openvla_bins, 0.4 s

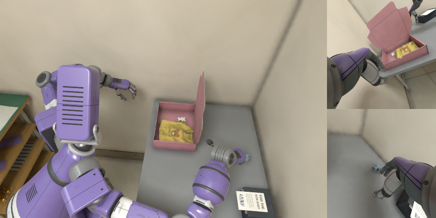R 303 238 1013, -1 56 83, 92 -33 24, 61, tips 15 9 125, 21 85 125, 4 85 125, -13 86 122. L -184 -60 1182, 27 62 74, -96 26 12, 29, tips 15 -25 124, 21 -69 126, 4 -69 125, -13 -70 122. Base. Camera 1002, 1 -67 -74

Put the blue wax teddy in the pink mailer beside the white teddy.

176 115 162 129 150 162 163 128 128 128 128 128 128 128 128 128 128 128 128 128 128 128 128 128 128 79 128 128 128 128 128 128 128 128 128 128 128 128 128 128 128
